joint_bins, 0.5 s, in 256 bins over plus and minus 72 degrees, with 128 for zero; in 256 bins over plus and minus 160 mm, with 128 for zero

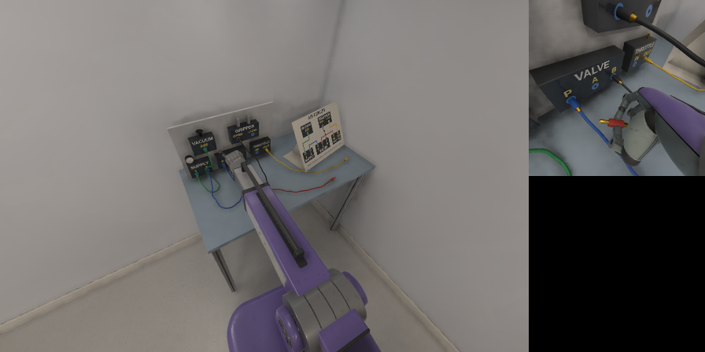R joints -4 86 109 -16 -56 76, 758 28 58, 25 38 -89, 53 -82 -20, 0, tips 14 37 105, 22 57 103, 7 32 70, -8 28 64, -17 31 56. Torso joints 634. Base. Camera 31 142 775, 65 -26 -72, -37 -93 0

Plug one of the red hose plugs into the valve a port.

126 127 174 115 114 167 0 128 128 128 128 128 128 128 128 128 128 128 128 128 128 128 128 128 128 128
